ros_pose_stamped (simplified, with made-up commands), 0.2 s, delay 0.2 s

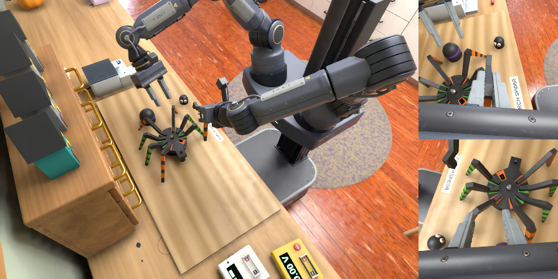R 565 -134 150, -14 56 -82, 95 32 6, 40. L 480 -1 177, 5 -80 -59, -96 12 -24, 9. Base. Camera 769 497 821, -31 -49 -82, -85 53 0
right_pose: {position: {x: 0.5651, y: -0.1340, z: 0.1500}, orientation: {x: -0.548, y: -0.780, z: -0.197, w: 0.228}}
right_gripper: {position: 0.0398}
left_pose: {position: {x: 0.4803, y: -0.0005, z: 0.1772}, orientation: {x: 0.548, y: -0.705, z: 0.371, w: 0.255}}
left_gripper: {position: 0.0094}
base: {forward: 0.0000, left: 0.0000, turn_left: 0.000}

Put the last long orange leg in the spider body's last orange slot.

right_pose: {position: {x: 0.5967, y: -0.1634, z: 0.1198}, orientation: {x: -0.695, y: -0.705, z: -0.095, w: 0.105}}
left_pose: {position: {x: 0.5147, y: 0.0149, z: 0.1568}, orientation: {x: 0.712, y: -0.552, z: 0.342, w: 0.267}}
left_gripper: {position: 0.0003}
base: {forward: -0.0002, left: -0.0001, turn_left: 0.000}
